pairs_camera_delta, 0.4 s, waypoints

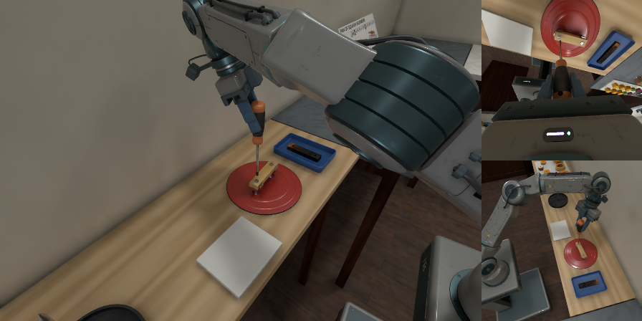R 34 -84 549, 41 77 49, 25 -61 75, 33. Base. Camera 507, -2 -78 -63

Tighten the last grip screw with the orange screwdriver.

position x=+15 y=-14 z=+8 rotation rx=-1.2 ry=-39.0 rz=-31.2 grip=-33 | base forward=+0 left=+0 turn_left=+0.0
